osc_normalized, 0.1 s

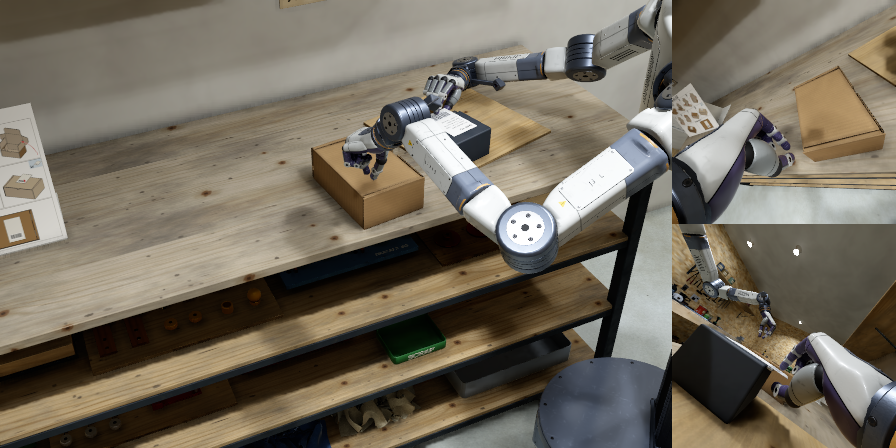R 577 -248 82, 18 85 -50, 10 49 87, 11, tips 15 28 124, 15 65 125, 6 44 74, -10 40 66, -21 39 60. L 638 162 168, 3 -11 -99, -88 47 -8, 0, tips 15 -37 124, 16 -57 125, 6 -43 74, -10 -40 66, -21 -39 60. Base. Camera 252 1529 1121, 26 -75 -61, -95 -30 -3

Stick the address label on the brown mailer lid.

[0.000, 0.000, 0.000, 0.000, 0.000, 0.000, 0.76, 0.000, 0.000, 0.000, 0.000, 0.000, 0.000, 0.000, 0.000, 0.000, 0.000, 0.000, 0.000, 0.000, 0.000, 0.000, 0.000, 0.000, 0.000, 0.000, 0.000, 0.000, 1.00, 0.000, 0.000, 0.000, 0.000, 0.000, 0.000, 0.000, 0.000, 0.000, 0.000, 0.000, 0.000, 0.000, 0.000, 0.000, 0.000, 0.000, 0.000]
